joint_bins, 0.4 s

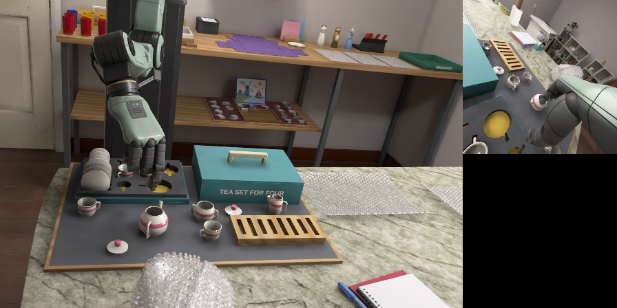R joints 20 14 94 22 -79 -37, 630 -101 101, -1 -1 -100, 95 33 -1, 44, tips 19 13 149, 19 99 150, 8 53 89, -13 48 80. Torso joints 694. Base. Camera 1435 -238 557, -84 34 -43, 31 94 14

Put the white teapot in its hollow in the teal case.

120 167 63 142 143 95 97 128 128 128 128 128 128 128 128 128 128 128 128 128 128 128 128
